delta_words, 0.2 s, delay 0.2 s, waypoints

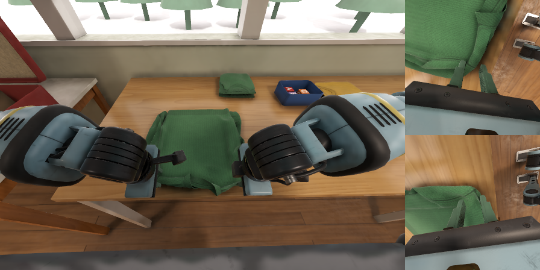R 116 383 164, 0 97 23, 1 23 -97, 31. L -132 382 161, -1 97 24, 2 24 -97, 30. Base. Head -1 50. Camera 424, 0 76 65, 100 0 0

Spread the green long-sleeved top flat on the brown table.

R up 30 near 3 tipnear 2 open 3 L up 30 near 4 tipnear 2 open 5 B500500500
